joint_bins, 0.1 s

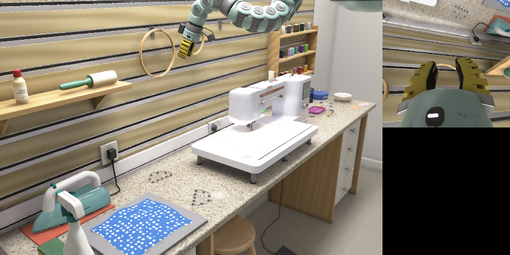R joints -19 10 -30 24 -59 -33 -6, 605 260 514, 35 13 -93, -35 94 -1, 37. Torso joints 960. Camera -384 1354 724, 62 -71 -34, -75 -66 -2

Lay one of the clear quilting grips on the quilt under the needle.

134 133 128 121 138 130 144 102 128
